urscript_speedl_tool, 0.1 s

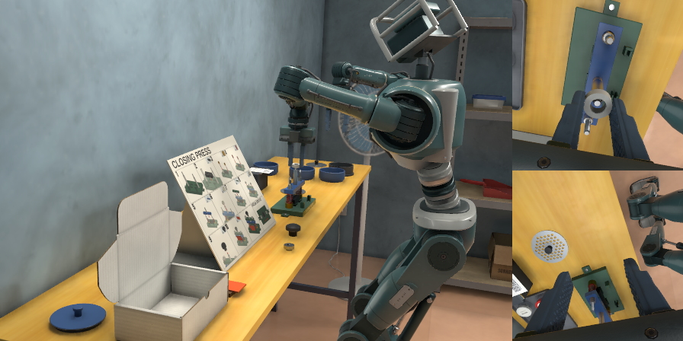R 300 297 2018, -6 99 -12, 88 0 -48, 54. L 144 388 1818, -1 100 0, 94 1 -34, 27. Base. Camera 544, 1 22 97, 100 -3 0

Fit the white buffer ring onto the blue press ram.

speedl(in_tool([0.000, 0.000, 0.000, 0.00, 0.00, 0.00]), a=5) # right
rq_move(129) # right
speedl(in_tool([0.000, 0.000, 0.081, 0.00, 0.00, 0.00]), a=5) # left
rq_move(255) # left
set_base([0.000, 0.000, 0.00])
